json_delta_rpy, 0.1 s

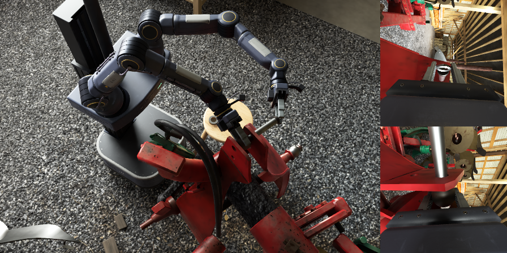R 683 -96 1135, 86 -37 -35, 32 -13 94, 50. L 748 65 1134, 46 -89 1, 0 1 100, 37. Camera 830 -646 2349, -26 37 -89, 85 53 -2

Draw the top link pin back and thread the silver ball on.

{"right": {"grip": 0.36}, "left": {"position": {"x": -1.5, "y": -2.3, "z": -0.9}, "grip": 0.00}}
